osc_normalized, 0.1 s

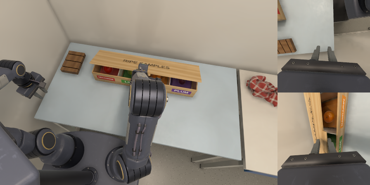R 550 -153 184, 63 0 -77, -77 0 -63, 26. L 291 319 242, 0 -1 -100, -98 20 0, 26. Base. Camera 37 -225 1003, 42 8 -90, 19 -98 0

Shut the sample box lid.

[-0.009, -0.001, -0.028, 0.000, -0.005, 0.002, 0.54, 0.000, 0.000, 0.000, 0.000, 0.000, 0.000, 0.53, 0.000, 0.000, 0.000]
